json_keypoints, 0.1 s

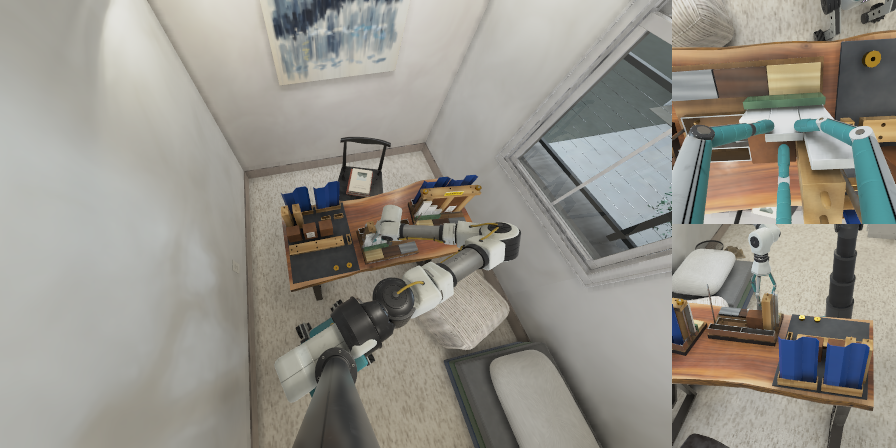R 323 -472 916, 9 -4 -100, 78 62 4, 29, tips 0 -21 199, 18 11 199, -19 10 200. Base. Camera 28 -44 2012, 39 -22 -89, -50 -86 0
{"arm": {"points": [312.0, -467.2, 1035.7, 303.3, -487.7, 915.2, 341.9, -457.1, 917.3], "thumb": [0.0, -20.8, 199.4], "index": [18.1, 10.6, 199.1], "middle": [-18.6, 10.5, 199.7]}, "base": [0.0, 0.0, 0.000]}

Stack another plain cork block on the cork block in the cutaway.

{"arm": {"points": [308.5, -468.5, 1073.4, 299.2, -489.9, 953.1, 337.7, -458.8, 954.8], "thumb": [0.0, -21.0, 199.5], "index": [18.2, 10.9, 199.1], "middle": [-19.2, 10.1, 199.7]}, "base": [0.1, 0.2, 0.000]}
